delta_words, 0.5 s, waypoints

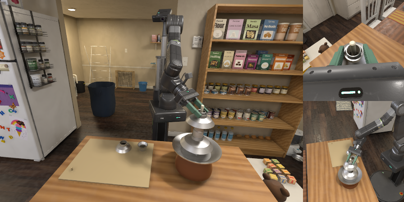R 221 264 573, 59 50 -63, -73 0 -68, 47. Base. Camera 565, 1 35 94, 100 -3 0

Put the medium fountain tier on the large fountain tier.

R down 48 cw 1 close 10 B500500500
